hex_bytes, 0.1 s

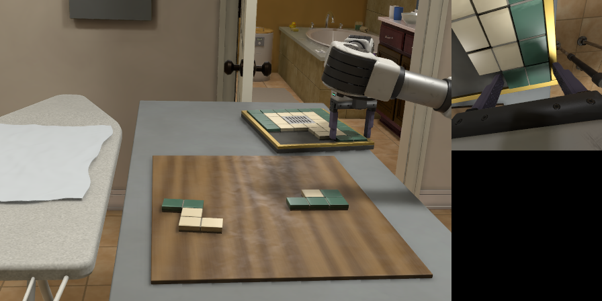R 346 459 1544, 0 100 -1, 97 0 24, 88. Base. Camera 495, 1 32 95, 100 -4 0

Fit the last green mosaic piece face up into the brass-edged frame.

8008007CC800800800287800800800
